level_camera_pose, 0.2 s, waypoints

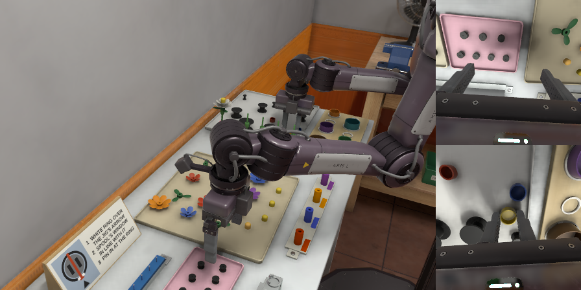R 258 636 1188, 0 100 0, 93 0 -37, 27. L 39 571 621, 0 100 0, 43 0 90, 110. Base. Camera 662, 2 51 86, 100 -5 0
R565659547500600500593500463027 L510643405500600500543500590110 B500500500

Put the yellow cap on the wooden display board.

R565659547500600500593500463023
